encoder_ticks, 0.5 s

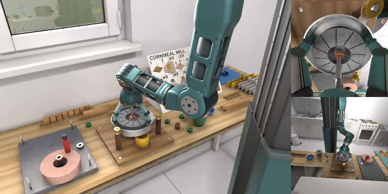R joints 29 -2 100 -32 -73 -125, 341 -210 80, 0 0 -100, -15 99 0, 137, tips 0 -78 153, 66 38 154, -66 38 153. Torso joints 819. Base. Camera 140 552 633, 16 -85 -50, -98 -18 -2
2380,2024,3180,1684,1219,624,137,0,-78,153,66,38,154,-66,38,153,819,0,0,2048

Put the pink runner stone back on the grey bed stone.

2381,2040,3325,1700,1082,539,139,0,-78,153,67,39,153,-67,39,152,819,0,0,2048
